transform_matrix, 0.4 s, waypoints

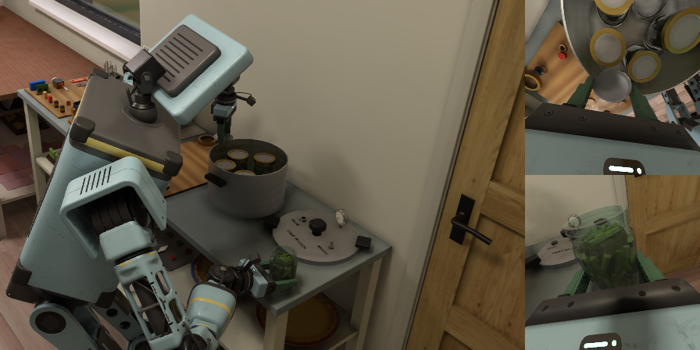R 472 -60 43, 91 37 -20, 38 -93 -2, 75. L 337 472 207, 0 1 -100, -37 -93 -1, 64. Base. Camera 171 -1315 1082, 15 86 -49, 99 -13 7
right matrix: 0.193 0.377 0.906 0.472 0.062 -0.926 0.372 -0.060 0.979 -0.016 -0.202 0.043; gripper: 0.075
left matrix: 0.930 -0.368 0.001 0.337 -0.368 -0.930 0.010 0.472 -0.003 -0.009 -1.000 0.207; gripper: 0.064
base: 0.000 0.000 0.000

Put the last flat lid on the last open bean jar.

right matrix: 0.193 0.379 0.905 0.472 0.062 -0.925 0.375 -0.060 0.979 -0.016 -0.202 0.044; gripper: 0.070
left matrix: 1.000 -0.013 0.008 0.426 -0.014 -1.000 0.007 0.351 0.008 -0.007 -1.000 0.214; gripper: 0.059
